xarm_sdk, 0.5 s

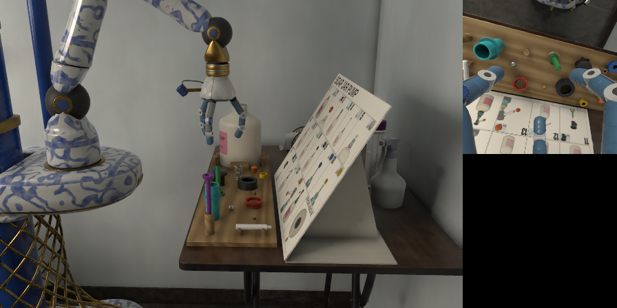R 460 -36 199, -1 1 -100, 29 96 0, 88, tips 0 -57 147, 43 25 147, -43 25 147. Base. Camera 545 -1135 476, -5 96 -29, 100 4 -1
arm.set_servo_cartesian([460.3, -35.7, 199.2, 179.8, -0.6, 163.1])
arm.set_gripper_position(529)
arm.move_thumb(0.0, -56.9, 147.1)
arm.move_index(43.3, 24.7, 147.0)
arm.move_middle(-43.3, 24.7, 147.0)
base.move(0.0, 0.0, 0.0)

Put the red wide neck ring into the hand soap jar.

arm.set_servo_cartesian([528.8, -68.4, 93.0, 179.7, -0.2, 152.8])
arm.set_gripper_position(393)
arm.move_thumb(0.0, -46.2, 146.1)
arm.move_index(33.5, 19.7, 146.1)
arm.move_middle(-33.5, 19.7, 146.1)
